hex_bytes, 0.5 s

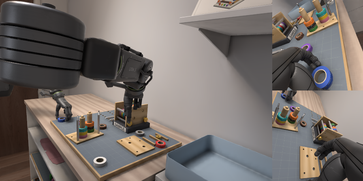R -15 211 592, 0 100 0, -8 0 100, 53, tips 12 6 105, 20 72 105, 6 72 105, -8 34 55, -18 33 50. L -387 369 941, -6 98 -16, -93 0 36, 53, tips 12 -6 104, 20 -72 105, 6 -72 105, -8 -34 55, -18 -33 50. Base. Camera 401, 1 20 98, 100 -6 0

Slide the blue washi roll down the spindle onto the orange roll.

80080080080080080056980080080080080080080080080080080080080080080080080080080080080092480178F8008008878017FF885801800800800800800800800800800
